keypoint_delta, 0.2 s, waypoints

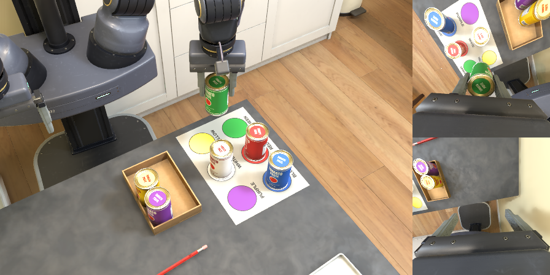R -354 634 504, 0 100 0, -91 0 -41, 110. L 16 701 682, 0 100 0, -100 0 1, 52. Camera 874, -1 79 62, 100 1 0

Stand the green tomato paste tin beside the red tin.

R500500500500500500500500500 L533530523513500501489499501
